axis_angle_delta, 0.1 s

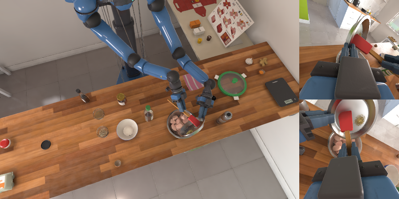R 759 160 210, 72 9 -69, 46 -81 37, 17. L 840 260 183, 79 -57 -22, -50 -81 30, 9. Base. Camera 1026 -132 1214, -37 11 -92, 32 95 -2

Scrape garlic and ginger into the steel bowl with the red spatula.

right position: -0.3 -0.8 -1.5; rotation: -0.58 0.55 -0.60 0.9; gripper: 0.0
left position: 0.0 0.0 0.1; rotation: -0.72 -0.69 -0.12 0.3; gripper: 0.0
base: 0.0 0.0 0.0
